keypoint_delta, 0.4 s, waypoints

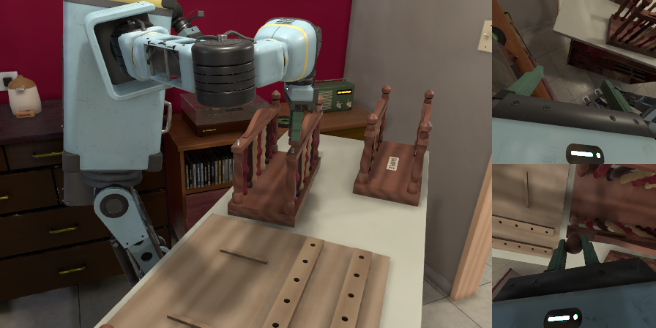R 119 337 904, -2 100 -1, -6 1 100, 28. L -149 289 1589, 61 76 -20, -31 0 -95, 110. Base. Camera 585, 1 42 91, 100 -2 0

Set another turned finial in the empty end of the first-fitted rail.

R499512500509500530495500470 L500499500 B500500500
